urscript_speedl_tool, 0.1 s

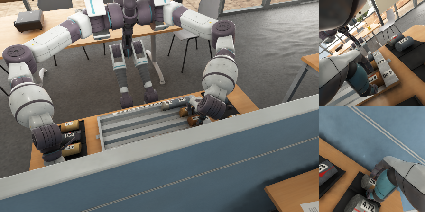R -351 837 354, 2 99 -10, 34 -10 -93, 41, tips 21 28 153, 31 88 155, 6 89 154. L 176 819 740, -4 99 10, 31 10 -95, 49, tips 21 -24 153, 30 -93 155, 6 -93 155. Base. Camera 873, -1 71 71, 100 1 0

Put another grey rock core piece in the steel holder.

speedl(in_tool([-0.001, 0.009, -0.129, 0.00, 0.00, 0.00]), a=5) # right
rq_move(198) # right
set_thumb([0.000, 0.000, 0.000]) # right
set_index([0.000, 0.000, 0.000]) # right
set_middle([0.000, 0.000, 0.000]) # right
speedl(in_tool([0.029, 0.031, -0.097, -0.01, -0.06, -0.61]), a=5) # left
rq_move(150) # left
set_thumb([0.000, 0.000, 0.000]) # left
set_index([0.000, 0.000, 0.000]) # left
set_middle([0.000, 0.000, 0.000]) # left
set_base([0.000, 0.000, 0.00])
